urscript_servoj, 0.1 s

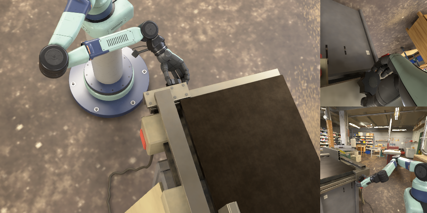R joints -29 92 76 134 14 -73 138, 31 501 812, 46 89 0, -58 30 -75, 63, tips 15 2 125, 21 82 126, 4 79 125, -12 81 122, -27 80 109. Camera 608 890 2295, -29 -23 -93, -72 69 6
servoj([-0.5013, 1.6131, 1.3197, 2.3342, 0.2399, -1.2662, 2.4151])
rq_move(87)
set_thumb([0.015, 0.002, 0.125])
set_index([0.021, 0.082, 0.126])
set_middle([0.004, 0.079, 0.125])
set_ring([-0.012, 0.081, 0.122])
set_little([-0.027, 0.080, 0.109])

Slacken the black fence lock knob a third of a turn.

servoj([-0.5013, 1.6133, 1.3192, 2.3348, 0.2387, -1.2661, 2.4155])
rq_move(98)
set_index([0.021, 0.076, 0.126])
set_middle([0.004, 0.074, 0.125])
set_ring([-0.012, 0.076, 0.122])
set_little([-0.027, 0.076, 0.109])
